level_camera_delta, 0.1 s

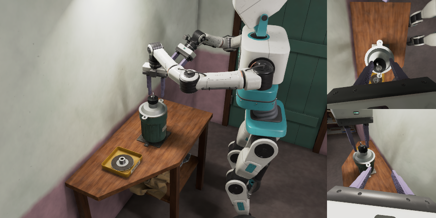R 24 931 1690, -66 64 -39, -51 0 86, 76. L -49 962 1499, 0 100 0, 95 0 -32, 60. Base. Camera 1252, -1 58 82, 100 1 0

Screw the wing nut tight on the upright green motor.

R499501500 L483504489500500500500 B500500500
